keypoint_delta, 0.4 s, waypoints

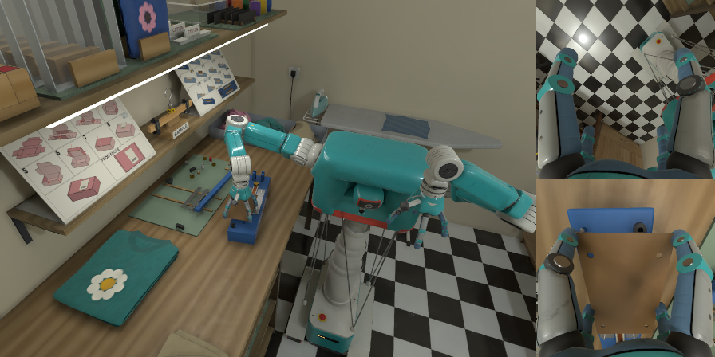R -78 838 948, -1 100 -1, -57 0 82, 125, tips 0 -71 124, 69 0 124, 0 68 124, -71 0 123. L 441 608 636, 0 100 -1, -95 0 33, 126, tips 0 73 123, 73 0 123, 0 -73 123, -73 0 123. Base. Camera 1773, 2 58 81, 100 -4 0

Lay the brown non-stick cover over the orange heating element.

R500500501492499512509499487t499540503i447498499m494441495r561498498 L500500501 B414499506
